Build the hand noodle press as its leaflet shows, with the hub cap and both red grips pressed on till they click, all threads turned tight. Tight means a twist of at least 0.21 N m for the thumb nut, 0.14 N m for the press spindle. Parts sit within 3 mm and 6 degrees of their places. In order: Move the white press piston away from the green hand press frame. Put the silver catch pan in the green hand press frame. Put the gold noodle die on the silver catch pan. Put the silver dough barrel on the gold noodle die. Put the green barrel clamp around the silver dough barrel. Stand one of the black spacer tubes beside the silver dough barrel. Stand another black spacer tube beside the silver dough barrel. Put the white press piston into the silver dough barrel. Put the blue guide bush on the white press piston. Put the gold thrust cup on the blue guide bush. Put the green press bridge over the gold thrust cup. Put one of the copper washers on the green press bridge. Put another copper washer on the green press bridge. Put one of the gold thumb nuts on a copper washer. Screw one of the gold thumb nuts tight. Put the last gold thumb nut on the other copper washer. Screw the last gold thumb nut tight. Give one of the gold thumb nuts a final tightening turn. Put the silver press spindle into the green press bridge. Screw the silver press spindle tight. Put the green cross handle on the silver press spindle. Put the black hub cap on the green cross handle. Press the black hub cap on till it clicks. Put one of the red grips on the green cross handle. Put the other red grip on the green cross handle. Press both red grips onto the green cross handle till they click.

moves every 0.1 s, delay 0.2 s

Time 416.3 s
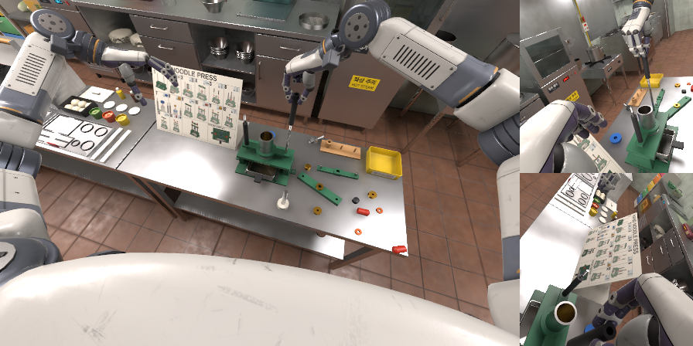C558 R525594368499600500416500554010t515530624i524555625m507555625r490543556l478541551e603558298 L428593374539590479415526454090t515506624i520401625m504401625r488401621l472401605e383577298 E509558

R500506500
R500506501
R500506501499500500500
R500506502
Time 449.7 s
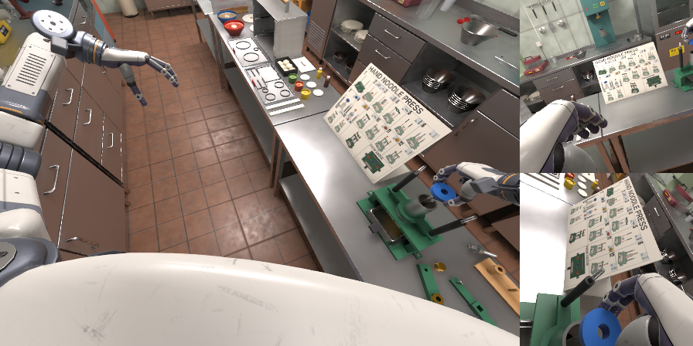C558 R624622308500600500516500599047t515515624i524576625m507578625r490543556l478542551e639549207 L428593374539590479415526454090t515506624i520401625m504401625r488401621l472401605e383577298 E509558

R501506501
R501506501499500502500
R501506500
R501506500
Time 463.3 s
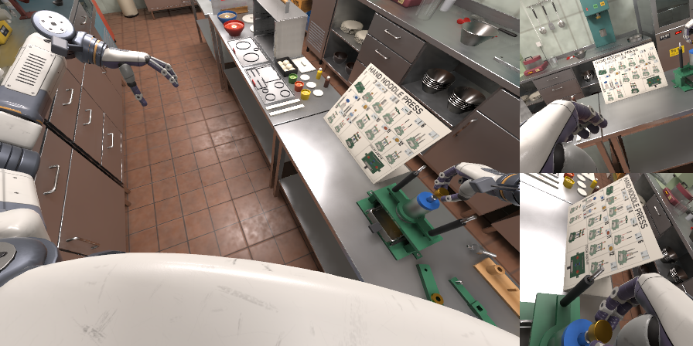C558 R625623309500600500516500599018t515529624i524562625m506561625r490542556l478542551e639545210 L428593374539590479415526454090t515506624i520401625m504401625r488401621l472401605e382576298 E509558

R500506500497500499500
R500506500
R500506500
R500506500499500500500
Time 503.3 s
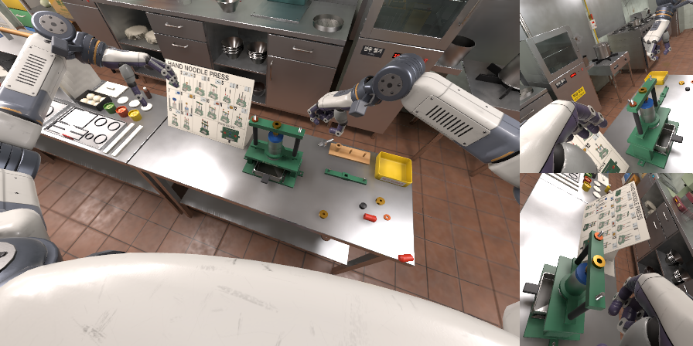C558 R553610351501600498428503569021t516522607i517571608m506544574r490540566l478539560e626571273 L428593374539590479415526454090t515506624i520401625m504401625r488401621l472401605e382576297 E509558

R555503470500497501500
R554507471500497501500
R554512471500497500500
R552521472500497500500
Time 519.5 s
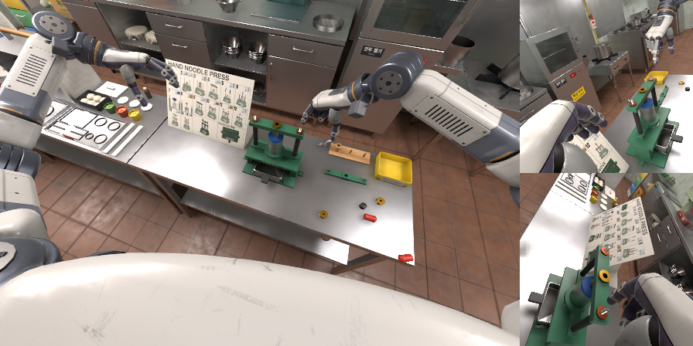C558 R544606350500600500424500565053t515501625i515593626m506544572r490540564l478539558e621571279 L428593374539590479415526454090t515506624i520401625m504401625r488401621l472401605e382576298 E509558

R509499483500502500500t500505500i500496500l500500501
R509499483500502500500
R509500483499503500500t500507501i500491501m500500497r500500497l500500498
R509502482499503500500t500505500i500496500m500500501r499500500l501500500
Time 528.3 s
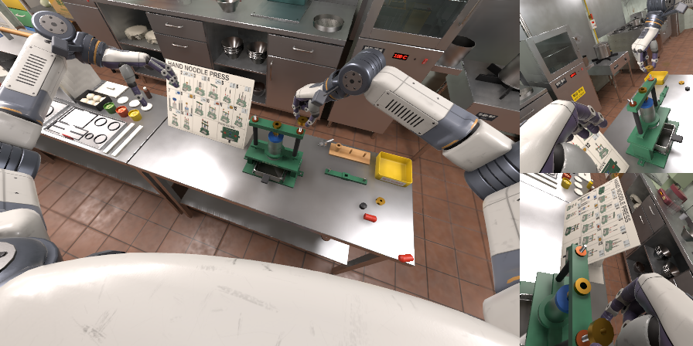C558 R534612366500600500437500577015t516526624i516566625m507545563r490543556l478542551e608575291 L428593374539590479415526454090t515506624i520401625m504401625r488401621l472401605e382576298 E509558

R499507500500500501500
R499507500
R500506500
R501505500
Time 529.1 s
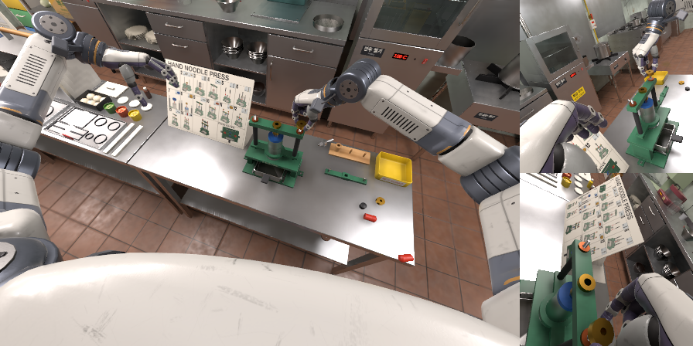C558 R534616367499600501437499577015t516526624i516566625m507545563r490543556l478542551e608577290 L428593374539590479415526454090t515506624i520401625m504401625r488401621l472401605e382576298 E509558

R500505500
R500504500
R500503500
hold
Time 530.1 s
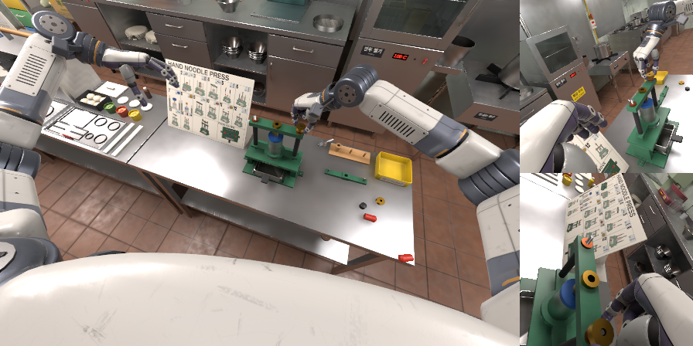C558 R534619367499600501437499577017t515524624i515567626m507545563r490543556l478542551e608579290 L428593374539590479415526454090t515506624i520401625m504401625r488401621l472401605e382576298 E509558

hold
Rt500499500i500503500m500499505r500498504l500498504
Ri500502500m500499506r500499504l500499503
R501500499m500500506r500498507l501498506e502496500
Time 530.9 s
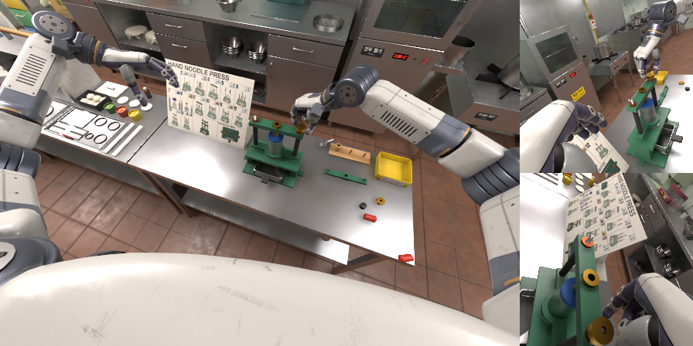C558 R535619365500600500437500577023t515520624i515574626m507544572r490541563l478540557e609577289 L428593374539590479415526454090t515506624i520401625m504401625r488401621l472401605e382576297 E509558

R515500499
R514501496t500499500l501500501
R512501493i500494499
R509501489i501492499l500499501
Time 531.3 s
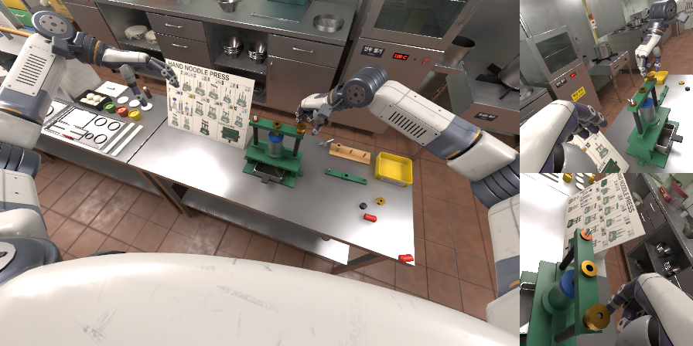C558 R540619365500600500437500577026t515520624i515579626m507544573r490541565l478540559e612577286 L428593374539589479415526454090t515506624i520401625m504401625r488401621l472401605e383576297 E509558

R505500486i501491499
R500500485i502490499
R494500484
R489500485i502492499l501500500
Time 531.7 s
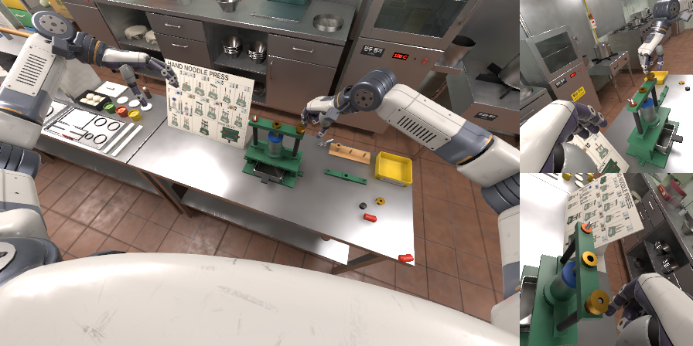C558 R543619361500600501438500578025t515520624i514575625m507544573r490541565l478539560e615577283 L428593374539590479415526454090t515506624i520401625m504401625r488401621l472401605e382576297 E509558

R485500489i502498500
R485501495i501502501
R485502500i501505502
R486502504i500508502
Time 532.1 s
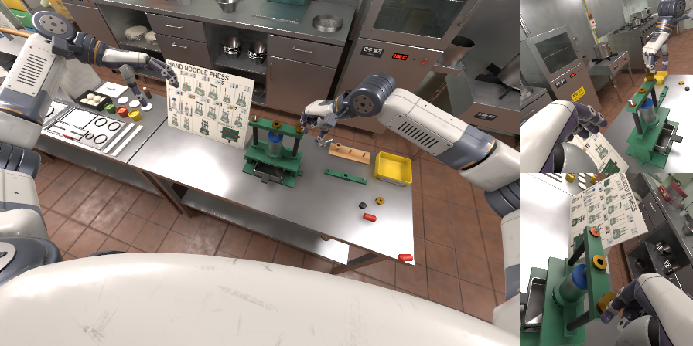C558 R539619358500600500437500578020t515519624i516564624m507544573r490541565l479539559e615578284 L428593374539590479415526454090t515506624i520401625m504401625r488401621l472401605e382576298 E509558

R488502507i499511502
R491502511i499513502
R495502514i498514502
R499501517i498515501
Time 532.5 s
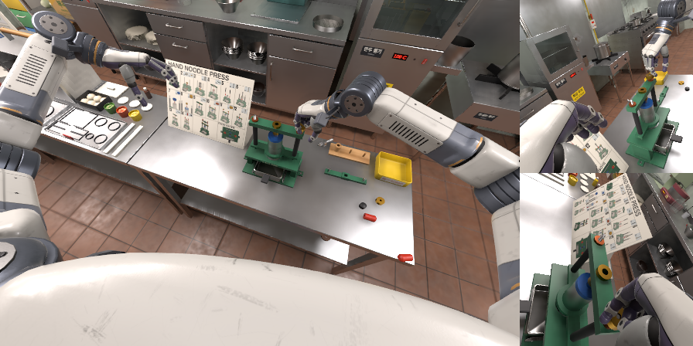C558 R535619359500600500436500577020t515519624i517565625m507544573r490541565l479539559e612579287 L428593374539590479415526454090t515506624i520401625m504401625r488401621l472401605e382576298 E509558

R505501517i498512500
R509500514i497506500
R511500508i498499500
R511499504i500494500m499500501
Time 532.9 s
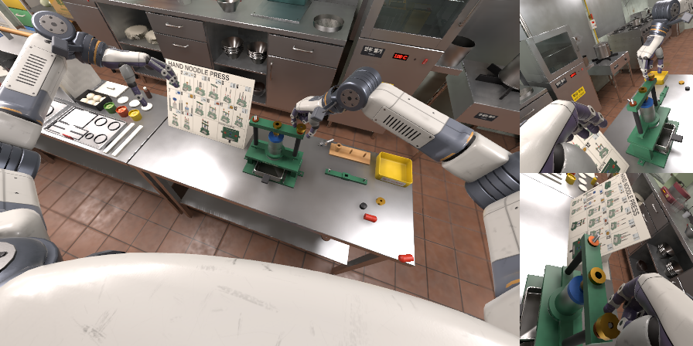C558 R536619364500600500437500577028t515519624i515581626m507544573r490541565l479539559e610578288 L428593374539590479415526454090t515506624i520401625m504401625r488401621l472401605e382576297 E509558

R512499501i501493499
R511500497i501494499
R511500493i501493499
R509501489i501492500
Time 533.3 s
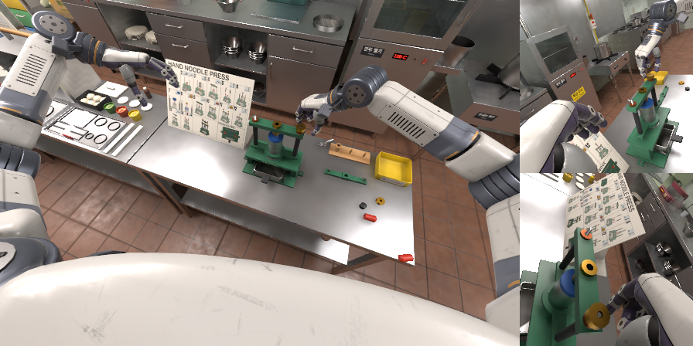C558 R540619365500600500437500577027t515519624i514579625m506544574r490541565l479539559e612578286 L428593374539590479415526454090t515506624i520401625m504401625r488401621l472401605e383576297 E509558

R506500486i501491500
R500501484i502490499e508497493
R495501484i503489499
R489501486i503491499
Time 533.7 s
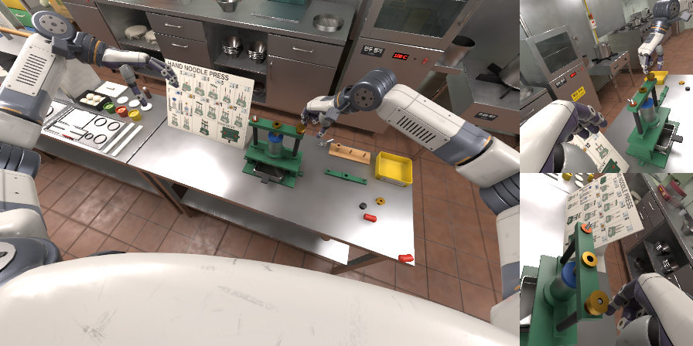C558 R543619361500600501437500578026t515519624i513576625m506544574r490541565l479539559e615578283 L428593374539590479415526454090t515506624i520401625m504401625r488401621l472401605e382576297 E509558

R485501489
R484501494i501501501
R484502498i500505501
R486502503i499507502
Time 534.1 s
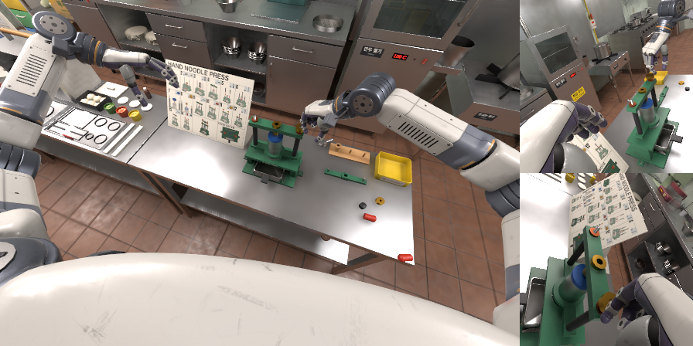C558 R540619358500600501437499578020t515519624i517564624m506544574r490541565l479539559e615578284 L428593374539590479415526454090t515506624i520401625m504401625r488401621l472401605e382576298 E509558

R488502507i499510502
R491502511i498512502
R495502514i498514501
R500502517i497515501
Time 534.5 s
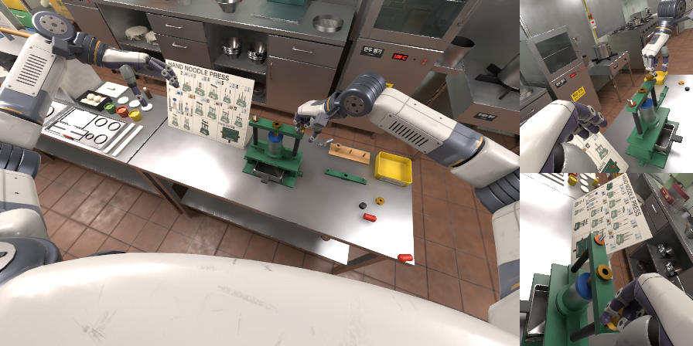C558 R535619359500600500437500577019t515519624i517564624m506544574r490541565l479539559e613578286 L428593374539590479415526454090t515506624i520401625m504401625r488401621l472401605e382576298 E509558

R506501517i497512500
R510501514i497507500
R511500508i499501500
R511499503i501495500r500500501
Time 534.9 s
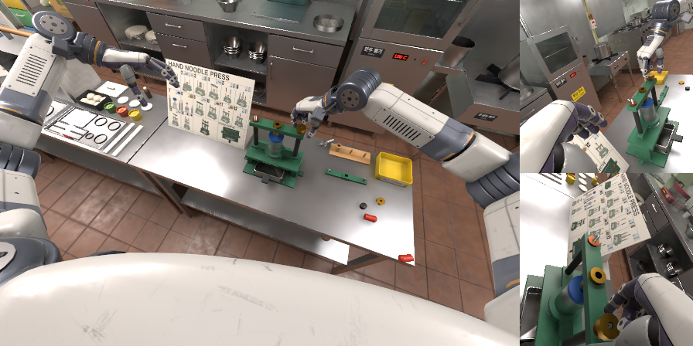C558 R536620364500600500437500577028t515519624i514580625m506544574r490541565l479539559e610578288 L428593374539590479415526454090t515506624i520401625m504401625r488401621l472401605e382576297 E509558

R512499500i501493500
R511500497i501493500
R510501493i501493500
R509501490i501491499
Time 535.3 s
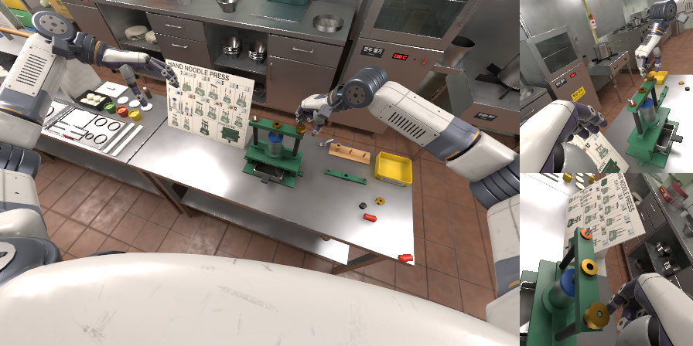C558 R540619365500600500437500577027t515519624i514580626m506544574r490540566l479539560e612578286 L428593374539590479415526454090t515506624i520401625m504401625r488401621l472401605e383576297 E509558

R506501486i501490499
R501500484i502489499
R495500484i502489499
R489501486i503491499
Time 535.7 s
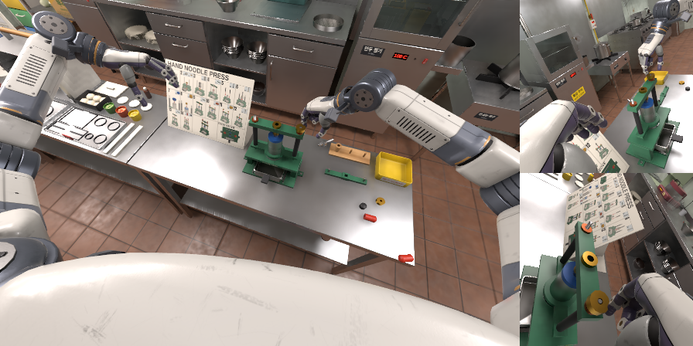C558 R543619361500600501437500578026t515519624i514576625m506544574r490540566l479539560e615578283 L428593374539590479415526454090t515506624i520401625m504401625r488401621l472401605e382576297 E509558

R485501489i502496500
R484502494i501501501
R485502499i500504501
R487502503i500507501
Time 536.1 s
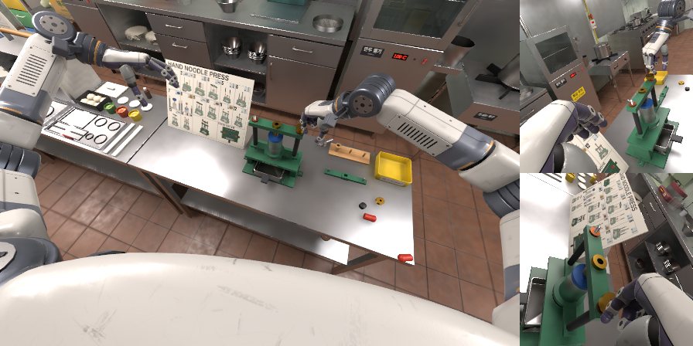C558 R539619358500600500437500578019t515519624i516564624m506544574r490540566l479539560e615579283 L428593374539590479415526454090t515506624i520401625m504401625r488401621l472401605e382576298 E509558

R488502507i499510502
R490502511i498512502
R494502514i498514502
R500502517i497515502
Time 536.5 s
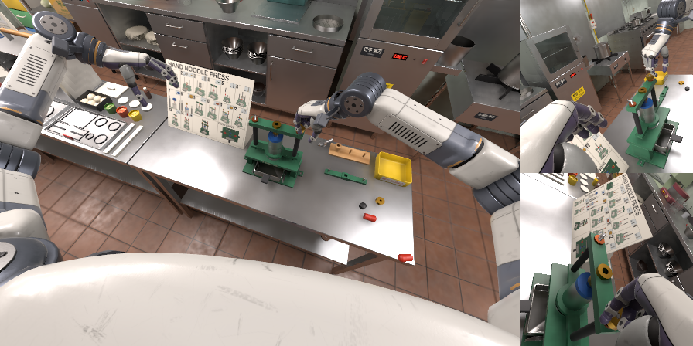C558 R535619359500600500436500577020t515519624i517564624m506544574r490540566l479539560e612579287 L428593374539590479415526454090t515506624i520401625m504401625r488401621l472401605e382576298 E509558

R506501516i497513501
R508501513i497508500
R505500506i498502500
Ri500495500
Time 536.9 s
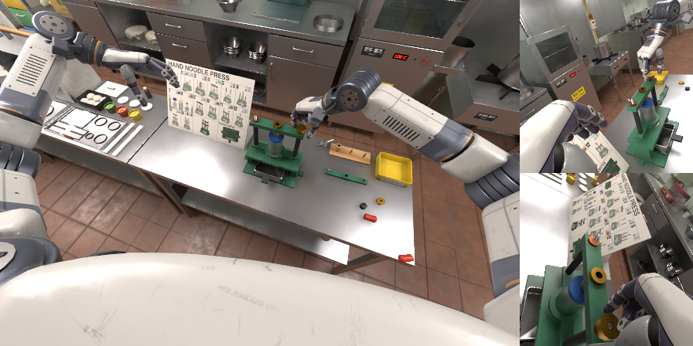C558 R536620363500600500436500577028t515519624i515580626m506544574r490540566l479539560e610579287 L428593374539590479415526454090t515506624i520401625m504401625r488401621l472401605e383576297 E509558

Ri501493499
Ri501493499
Ri501494499
Ri501495500
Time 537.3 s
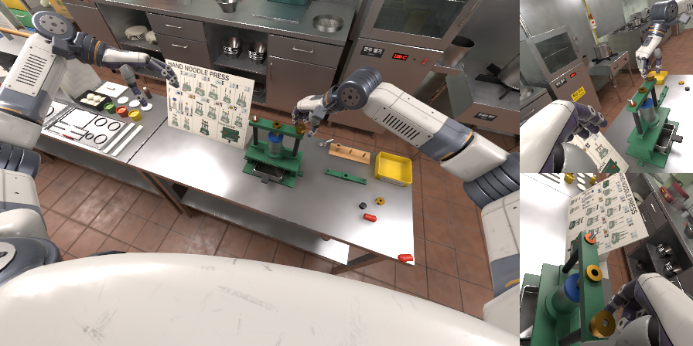C558 R536620364500600500437500577026t515519624i514578625m506544574r490540566l479539560e610579288 L428593374539590479415526454090t515506624i520401625m504401625r488401621l472401605e383576298 E509558

R503500500i501495500e502496500
R507500501i501494500
R511500502
R514500500i500492499
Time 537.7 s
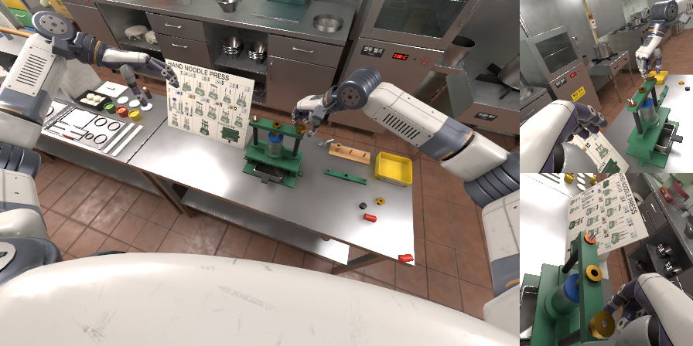C558 R536620365500600500437500577026t515519624i516577626m506544574r490540566l479539560e610578288 L428593374539590479415526454090t515506624i520401625m504401625r488401621l472401605e383576298 E509558

R515501497i500491499
R513501492i500490499
R510500488
R505500485i501489498
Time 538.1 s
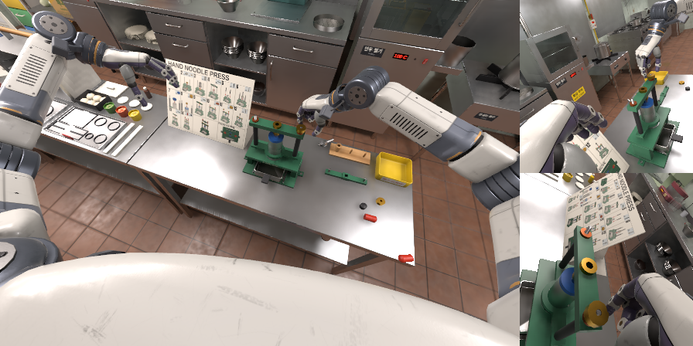C558 R541620364500600500437500578026t515519624i514577626m506544574r490540566l479539560e613578285 L428593374539589479415526454090t515506624i520401625m504401625r488401621l472401605e382576297 E509558

R500500485
R494500485i502492499
R490500487
R487501490i501500501
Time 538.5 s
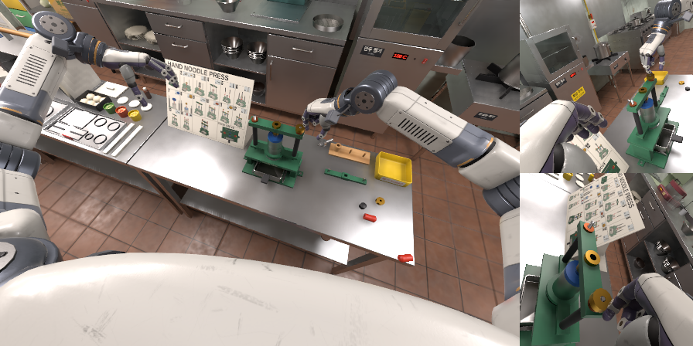C558 R542619360500600500437499578021t515519624i515567624m506544574r490540566l479539560e615578283 L428593374539590479415526454090t515506624i520401625m504401625r488401621l472401605e382576298 E509558

R487502495i500504501
R486502499i500506501
R487501504i499508501
R488501507i499510502
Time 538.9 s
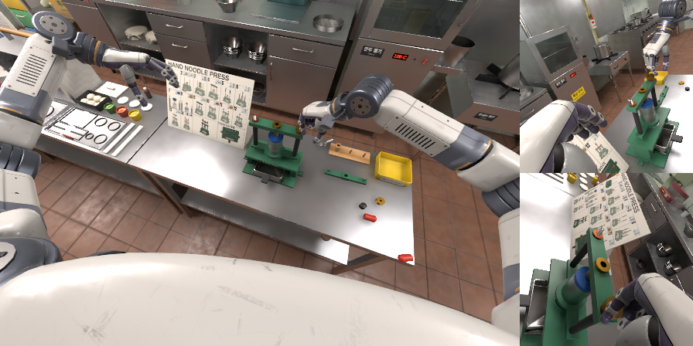C558 R539619357500600500437500578020t515519624i516564624m506544574r490540566l479539560e615578283 L428593374539590479415526454090t515506624i520401625m504401625r488401621l472401605e382576298 E509558

R491501511i499513502
R495501514i498515502
R500501517i498515501
R506501516i497511500
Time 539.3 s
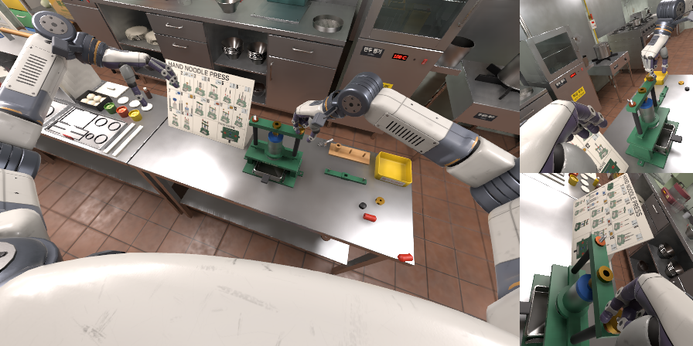C558 R535620360500600500436500577022t515519624i517568625m506544574r490540566l479539560e612579287 L428593374539590479415526454090t515506624i520401625m504401625r488401621l472401605e383576298 E509558

R510501513
R511500508i499498500
R511499504i501494500
R512499501i501493500
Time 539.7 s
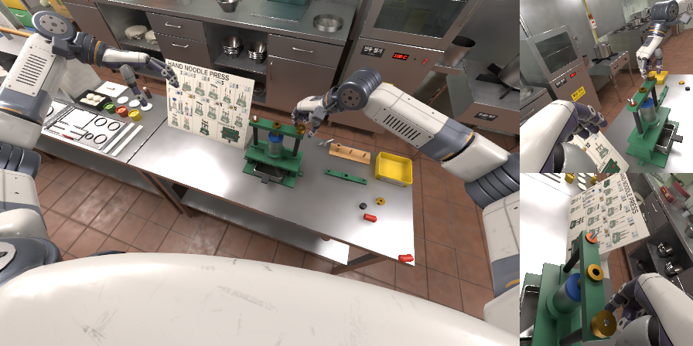C558 R537620364500600500437500577028t515519624i514581625m506544574r490540566l479539560e610579288 L428593374539590479415526454090t515506624i520401625m504401625r488401621l472401605e382576297 E509558

R511500497i501493500
R511501493i501492500
R509501489i501491499
R506501486i501489499
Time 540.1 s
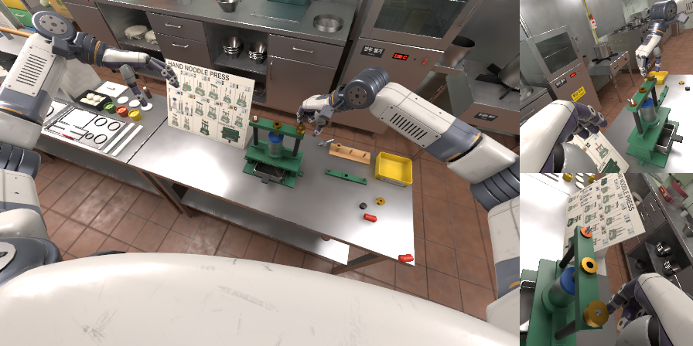C558 R541620364500600500437500577028t515519624i514580626m506544574r490540566l479539560e613578285 L428593374539589479415526454090t515506624i520401625m504401625r488401621l472401605e383576297 E509558

R501501484i501489499
R495501484i502489499e506497495
R489501485e502498499
R486501489
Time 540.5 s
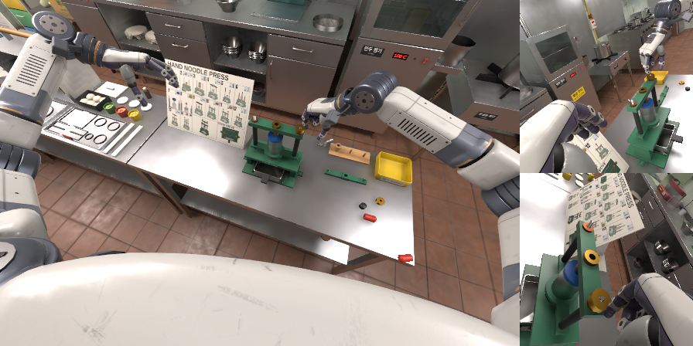C558 R542620360500600501437499578022t515519624i514570625m506544574r490540566l479539560e615578283 L428593374539590479415526454090t515506624i520401625m504401625r488401621l472401605e382576297 E509558

R485501494i501502500
R485502499i501505501
R486502503i500507501
R488502507i499510502
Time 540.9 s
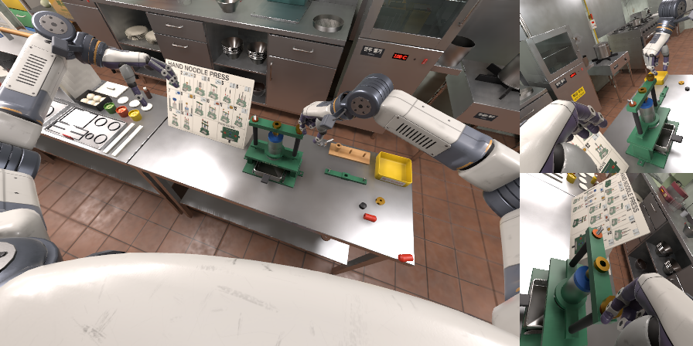C558 R539619358500600500437500578020t515519624i516564624m506544574r490540566l479539560e615578283 L428593374539590479415526454090t515506624i520401625m504401625r488401621l472401605e382576298 E509558

R491502511i499512502
R495502514i498514502
R500502517i498515502
R505501517i497512501
